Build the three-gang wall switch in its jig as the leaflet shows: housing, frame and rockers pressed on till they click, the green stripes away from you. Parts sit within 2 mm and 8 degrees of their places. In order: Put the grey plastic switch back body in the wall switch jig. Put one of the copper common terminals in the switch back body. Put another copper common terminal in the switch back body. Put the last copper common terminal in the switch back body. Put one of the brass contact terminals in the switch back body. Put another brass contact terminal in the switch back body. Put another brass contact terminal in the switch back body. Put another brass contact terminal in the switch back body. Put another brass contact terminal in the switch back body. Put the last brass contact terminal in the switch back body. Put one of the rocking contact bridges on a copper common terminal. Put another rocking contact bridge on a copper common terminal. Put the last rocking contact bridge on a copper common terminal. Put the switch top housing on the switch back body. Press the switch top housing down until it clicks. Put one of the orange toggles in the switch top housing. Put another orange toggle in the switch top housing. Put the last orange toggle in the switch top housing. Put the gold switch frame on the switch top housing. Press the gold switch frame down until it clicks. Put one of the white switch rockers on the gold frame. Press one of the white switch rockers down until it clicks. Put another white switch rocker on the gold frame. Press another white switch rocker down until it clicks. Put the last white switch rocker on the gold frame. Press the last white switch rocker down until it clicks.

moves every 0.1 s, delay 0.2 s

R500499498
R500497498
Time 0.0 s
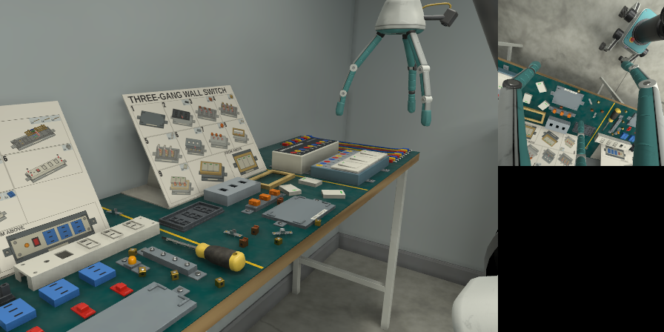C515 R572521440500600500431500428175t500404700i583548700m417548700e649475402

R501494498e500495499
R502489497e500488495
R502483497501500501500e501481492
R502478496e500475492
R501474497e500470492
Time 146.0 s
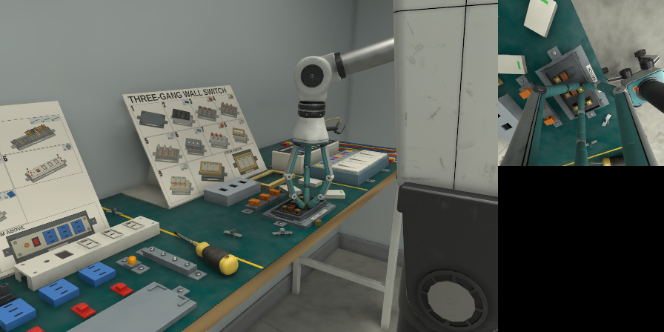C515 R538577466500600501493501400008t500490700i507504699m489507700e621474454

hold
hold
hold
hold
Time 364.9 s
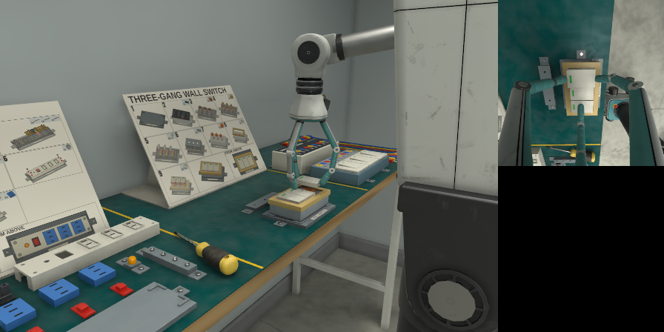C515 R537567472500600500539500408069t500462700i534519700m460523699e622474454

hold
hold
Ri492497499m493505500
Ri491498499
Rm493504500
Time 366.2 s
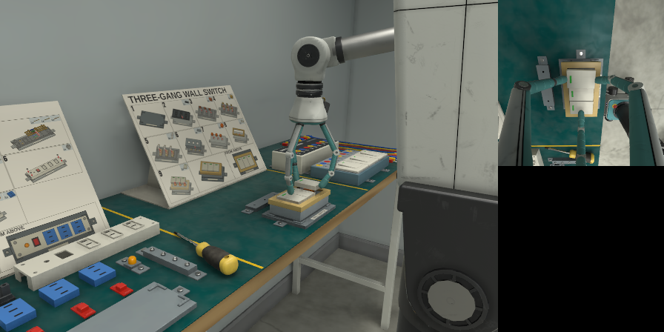C515 R537567472500600500540500408081t500462700i532520700m445532700e622474454

R500499498500498500500
R501500497500496500500
R501502498
R501503498
R500503499
R500503498
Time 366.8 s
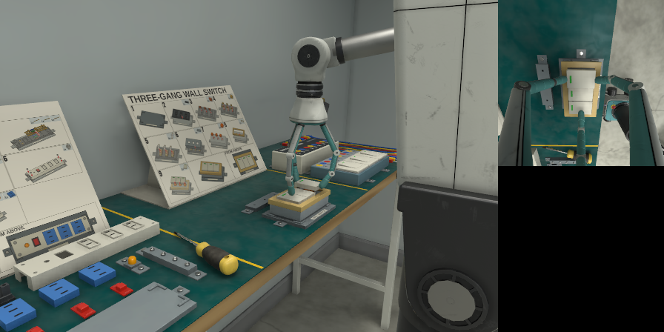C515 R537568472500600500543500410081t500462700i532520700m445532700e622474454

R500503498
R500503498
R500498499i496495500m497500501
R500498499i496493500m498500501
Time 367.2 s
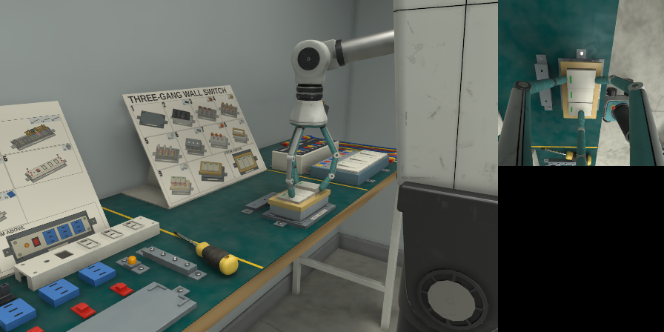C515 R537569472500600500543500410081t500462700i532520700m445532699e622474454

Ri497492499m498499501
R500499498i495491499m497500501
Rm496500500
Ri495492499m495501500
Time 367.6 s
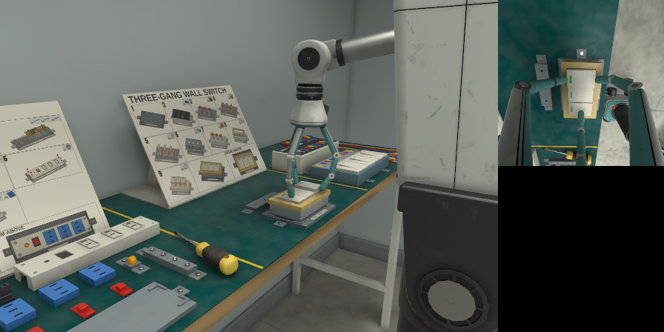C515 R537569472500600500543500410082t500462700i533520700m444532700e622474454

R500499498
R500497498i493496499m497504500
R500495498501500500500m497505500
R500494499m498504500
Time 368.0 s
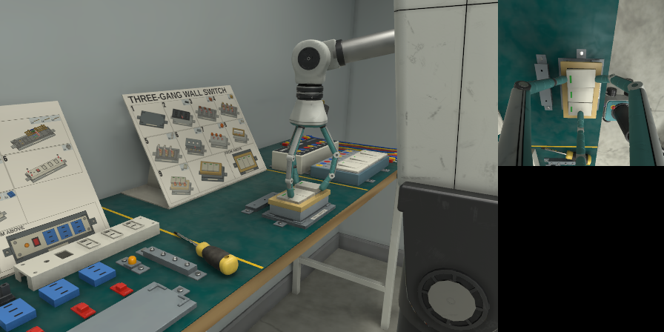C515 R537569472500600500543500410084t500462700i534519700m441533700e622474454

Ri494494499m497501501
Ri495492499
Ri495491499m497500501
hold
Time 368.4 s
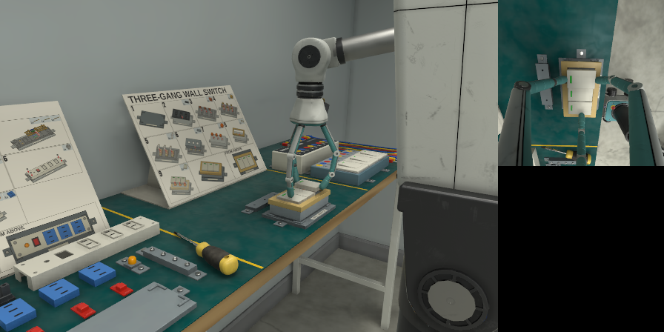C515 R537568472500600500543500410087t500462700i531521700m437537701e622474454

hold
hold
hold
R500499498
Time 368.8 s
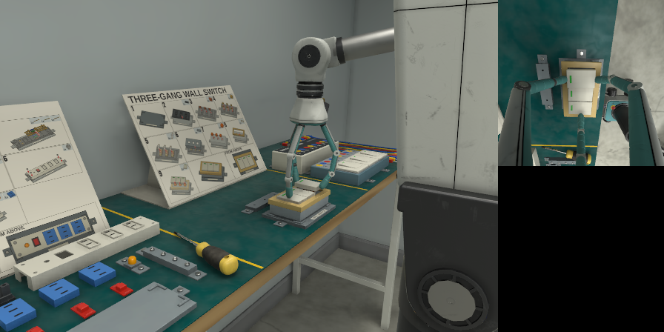C515 R537568472500600500543500410088t500462700i532520700m435537701e622474454

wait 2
R499500498
R499500498500501500500
R499501498500502500500
R500501499
R500502499
R500503498
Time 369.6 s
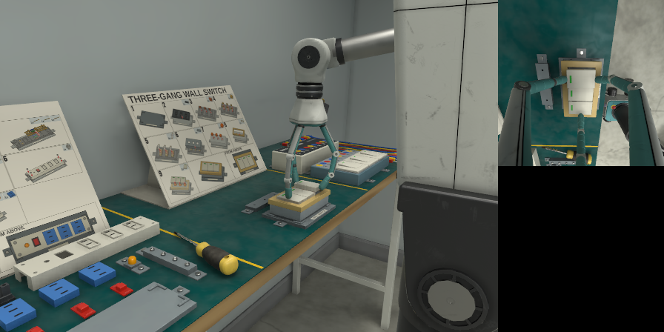C515 R537568472500600500542500409088t500462700i533520701m435537701e622474454

R499503497i493495499m496502500
R500498498m495503499
Rm495504499
Rm494504499
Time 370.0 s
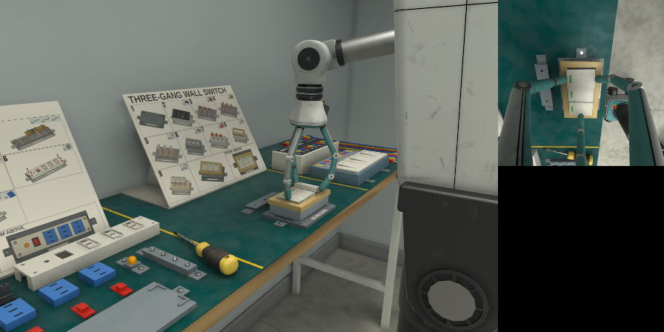C515 R537569472499600500541500409089t500462700i533520701m434538701e622475454

Ri494493499
Ri495492499
hold
R499498498
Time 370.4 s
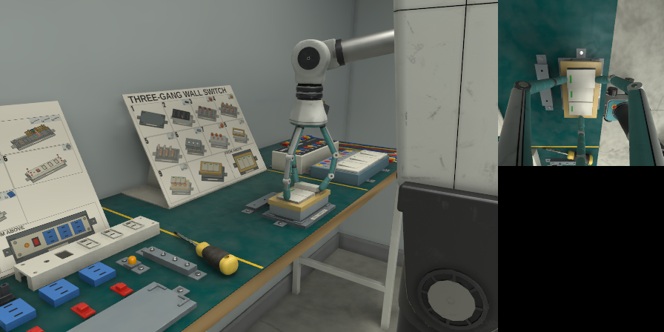C515 R537569472500600500541500409094t500462700i533520701m428542701e622474454

R499495498
R500494498
hold
hold
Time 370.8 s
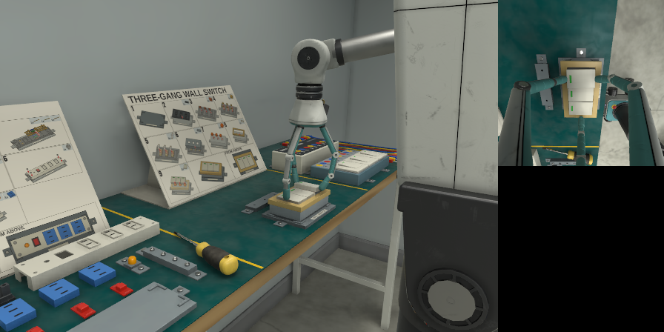C515 R537568472500600500541500409094t500461700i533519701m428542701e622474454

hold
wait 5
R500499499500501500500
R500500500500502500500
R500502500
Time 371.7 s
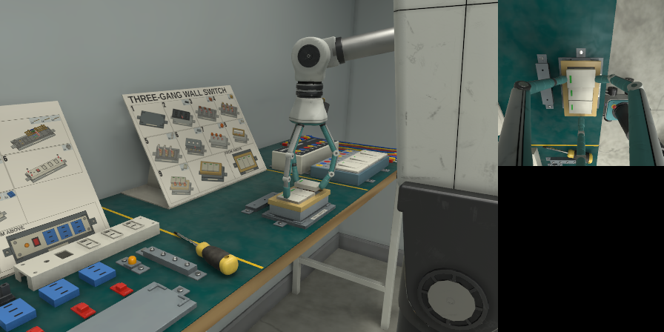C515 R537567472500600500541500409094t500461700i533519701m428542701e622474454

R500503500
R500503498
R499503498
R499503497
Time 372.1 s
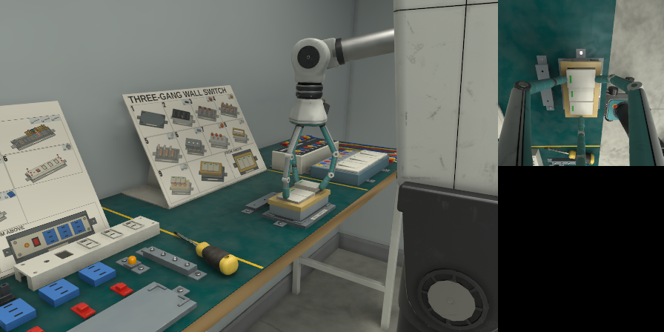C515 R537568472500600500540500408094t500461700i533519701m428542701e622475454

R500503498
R500503498
R500503498
R500498499i493496499m499500501
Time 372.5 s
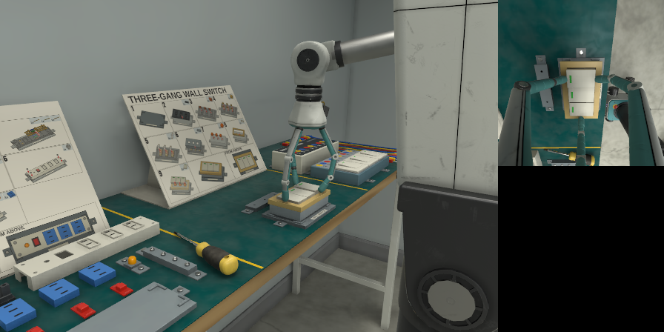C515 R537570472500600500540500408094t500461700i533519701m428542700e621475454

R500498499i494497499
Ri495497499
Ri496495500m497501500
Rm497502499
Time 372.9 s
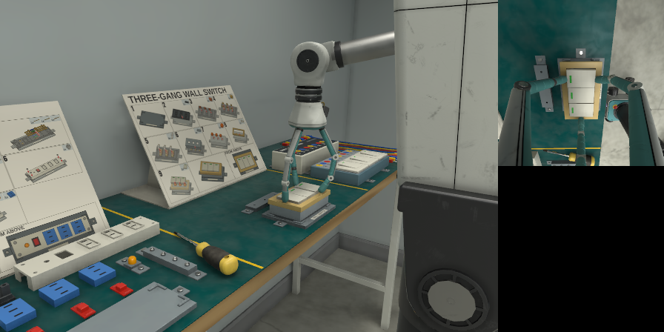C515 R537570472500600500540500408095t500462700i532521700m426543701e621475454

Rm497502499
Rt500493500i501501499m497502499
R500499498t500492500i504503499m498501500
Rt500492500
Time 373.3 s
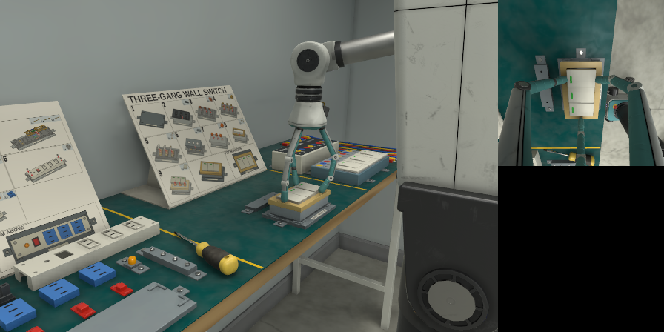C515 R537570472500600500540500408098t500462700i532521701m423544700e621475454

Ri505502500m498501500
Rt500500499i503500500m498501500
Rt500502500m498501500
Rt500502500m497501500
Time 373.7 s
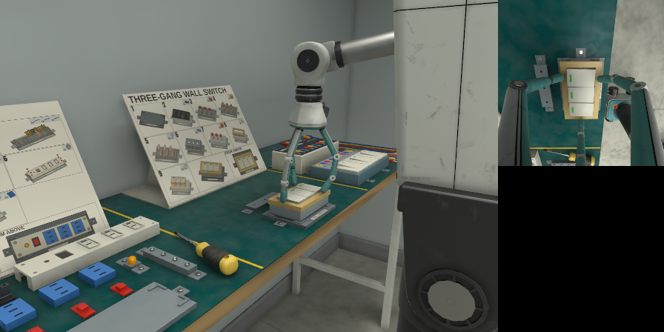C515 R537570472500600500540500408110t500454699i538523700m419546700e621475454

Rm497502499
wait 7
R500498499
R500494499
R500490498
R500490498
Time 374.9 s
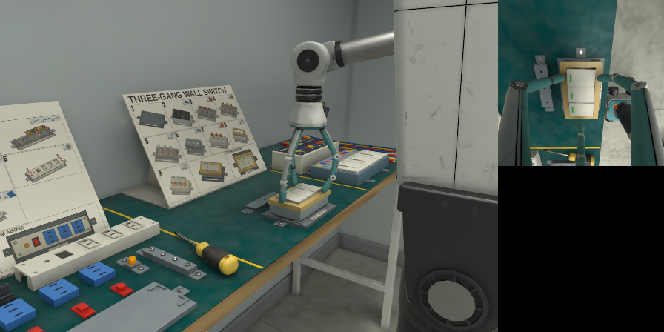C515 R537569472500600500540500408111t500455700i538523700m416548699e621475454

hold
hold
hold
R500498499
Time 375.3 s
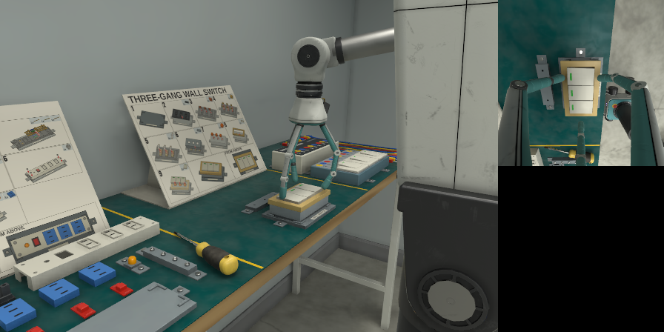C515 R537567472500600500540500408111t500455700i538523700m416548699e622474454

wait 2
Rt500506501i494496500m501500500
Rt500506500i495496500m508495503
Rt500506500i495496500
Rt500506500i495497500m508495503
Rt500505500i495497500m508496502
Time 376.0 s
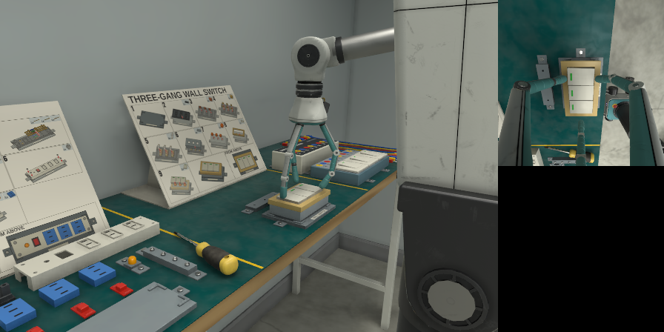C515 R537567472500600500540500408099t500461700i533519700m422545701e622474454

Rt500505500i495497500m508496502
Rt500506500i495497500m508495502
Ri495497500m508495502
Rt500505500i495497500m508495502
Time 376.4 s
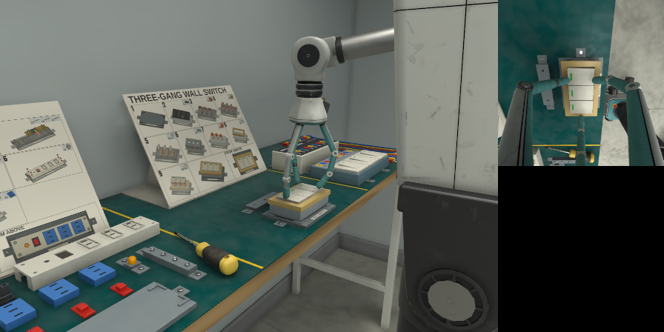C515 R537567472500600500540500408082t500468700i527516700m432540704e622474454

Rt500505500i495497500m508495502
Rt500505500i495497500m508495502
Rt500506500i495497500m508495501
Rt500506499i495497499m508496501
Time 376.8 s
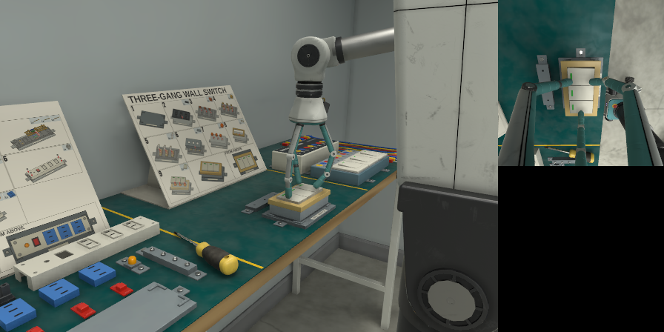C515 R537567472500600500540500408065t500475700i521512700m441534706e622474454

Rt500506499i496498499m508496501
Rm481511493
R501499500m484509492
R501499500m489506493
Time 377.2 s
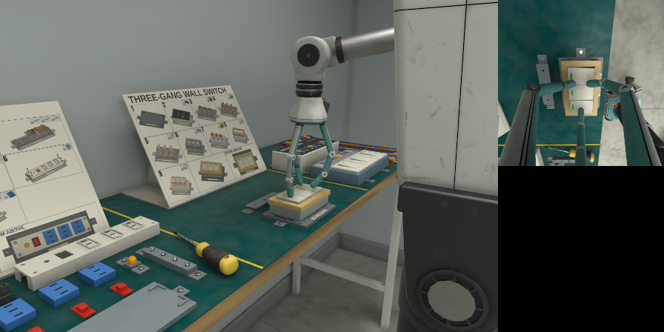C515 R537567472500600500540500408054t500482699i516509699m444532706e622474454

R501499500m503498497
R501499500m509495499
R501499500m511494500
R501498500m511494500
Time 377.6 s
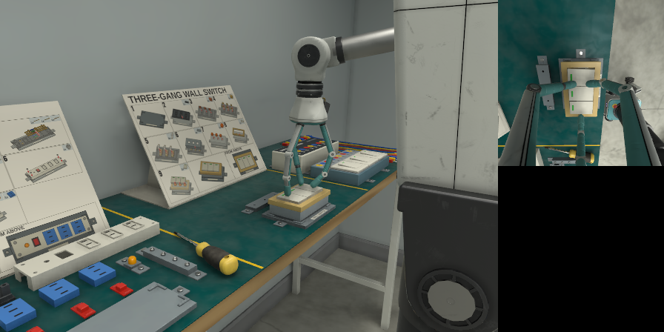C515 R537567472500600500540500408060t500483699i516509699m437536699e622474454

R501498500m511493500
R501498500m511494500
R501499500m511494500
R501499500m511494500
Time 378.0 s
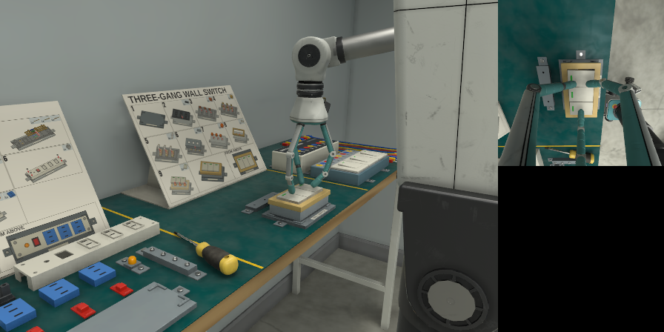C515 R537567473500600500540500408049t500483699i516509699m451528699e622473454

R501499500m511494500
R502499500m510494500
R502499500m510494500
R502498500m510494500
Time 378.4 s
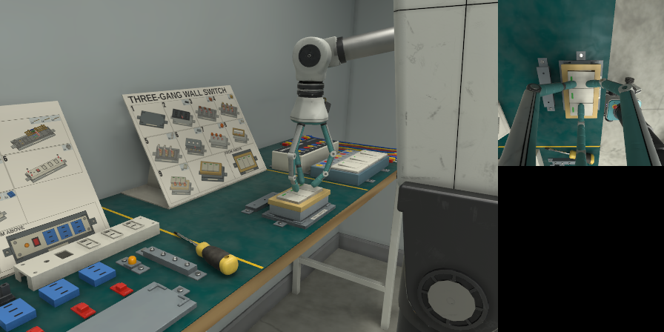C515 R538567473500600500540500408039t500483699i516509699m465521699e622473454

R501498500m510494500
R501498500m510494500
R501499500m510494500
R501499501t500502500i498499500m501499500
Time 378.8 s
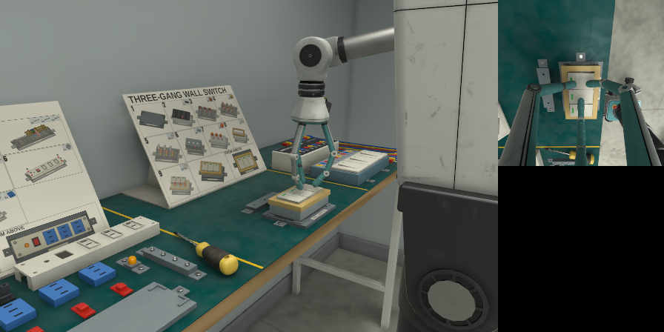C515 R538567474500600500540500408029t500483699i516509699m477513699e622473454

Rt500506498i491495497m504498498
R501499501t500499500i499500500m503498500
Rt500501500i498499500m505497500
R502498500t500504499i496497499m508496498
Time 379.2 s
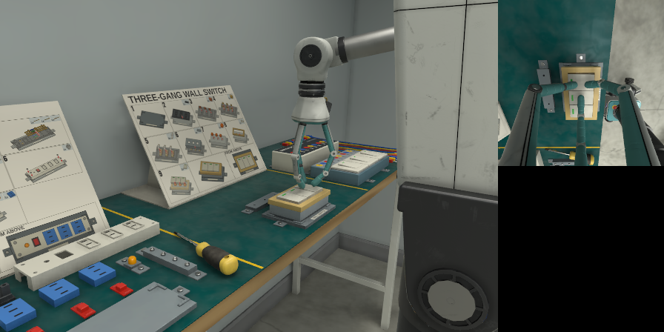C515 R539567475500600500540500408018t500486698i510506698m483510698e623473454

R502498500t500498501i503501501m501500501
hold
R501499500
R501499501t500499500
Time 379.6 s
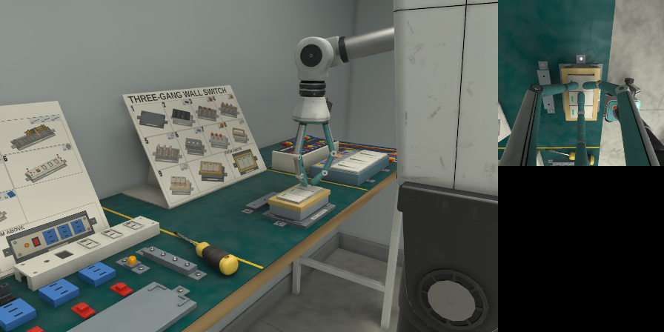C515 R539567475500600500540500408019t500484699i513507699m486508699e623472453

hold
R502499501
hold
R502498500
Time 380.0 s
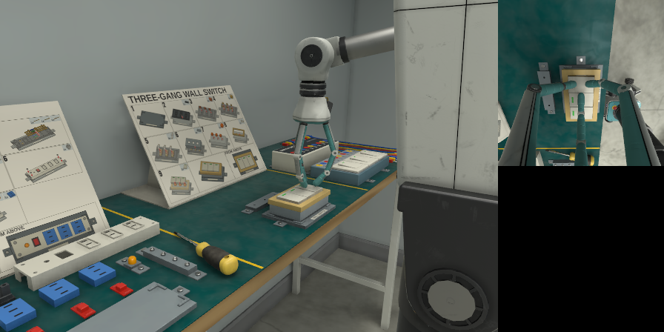C515 R539567476500600500540500408022t500483699i515508699m485509700e623472453

R501498500
R501498500
R501499500
R501500500
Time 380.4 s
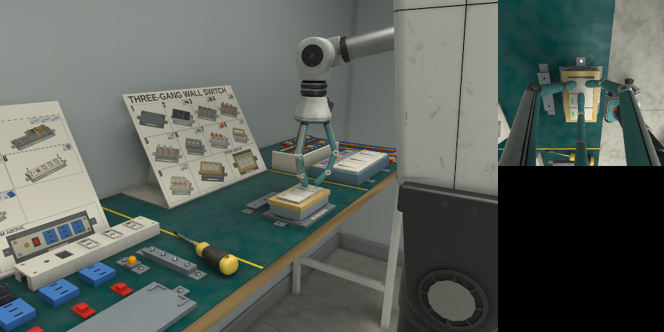C515 R540567476500600500540500408022t500483699i515508699m485509700e623472453

R501502499
R500503499
R500503498500498500500
R500502499
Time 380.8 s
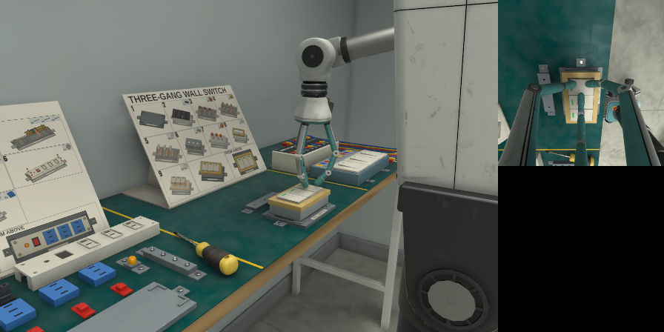C515 R540568477500600500540500408022t500483699i515508699m485509700e623472453

R500503498500498500500
R500505499
R500507499m499500500
R500508499
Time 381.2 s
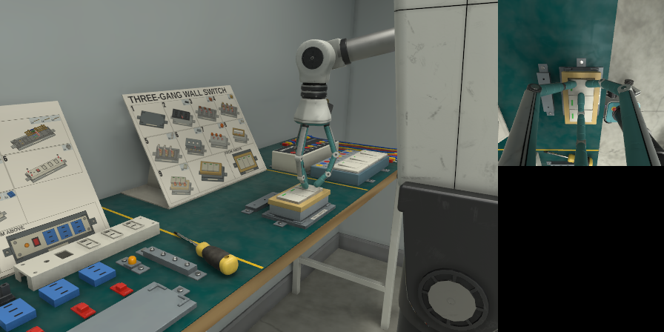C515 R540568477500600500541500409021t500483699i515508699m486509699e623472453

R501510499
R501512498
R501513498t500502500i497499500m502498500
R501514498t500506498i491495498m508495498
